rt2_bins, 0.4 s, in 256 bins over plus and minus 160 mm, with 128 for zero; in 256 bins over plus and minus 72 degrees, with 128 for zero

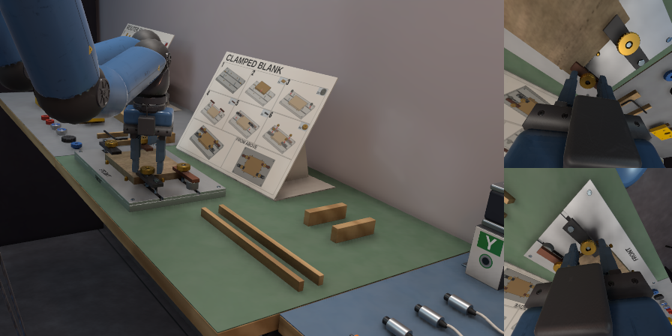R 424 147 65, 0 1 -100, -86 52 0, 39. L 508 362 62, 0 0 -100, -52 85 0, 39. Base. Camera -15 -838 429, 55 77 -31, 83 -56 8

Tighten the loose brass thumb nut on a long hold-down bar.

0 128 128 127 128 128 128 149 128 128 128 128 128 128 148 128 128 128
